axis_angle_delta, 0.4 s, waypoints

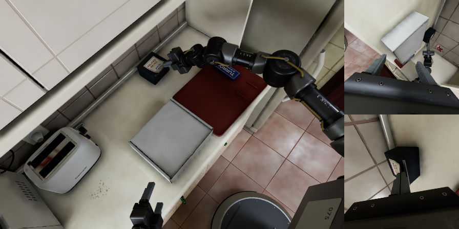R 869 -309 105, 77 17 -61, -62 1 -78, 0. L 523 171 181, 35 -72 -60, 54 -37 76, 80. Base. Camera 399 145 908, 32 -29 -90, -79 -61 -8

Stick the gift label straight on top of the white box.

right position: -3.2 0.8 8.1; rotation: 0.41 -0.59 -0.70 0.1
left position: 0.0 0.0 0.0; rotation: 0.45 0.26 0.86 0.1
base: 0.0 0.0 0.0
